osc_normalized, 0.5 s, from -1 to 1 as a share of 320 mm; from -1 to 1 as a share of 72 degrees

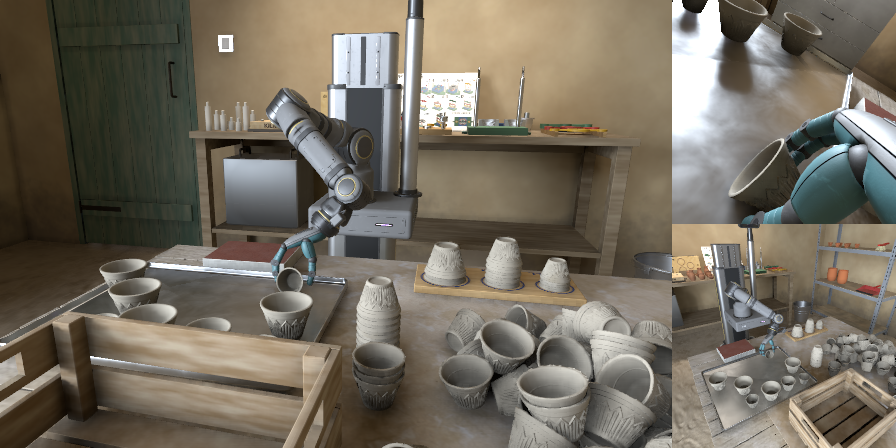R 525 -32 31, 32 -1 -95, -1 -100 1, 55, tips 12 5 105, 18 73 105, 3 73 105. Base. Camera 1384 247 379, -95 -21 -25, -22 98 0

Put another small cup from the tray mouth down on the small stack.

[-0.003, 0.007, -0.006, 0.003, -0.324, 0.000, -0.38, 0.000, 0.000, 0.000, 0.000, 0.000, 0.000, 0.000, 0.000, 0.000, 0.000, 0.000, 0.000]
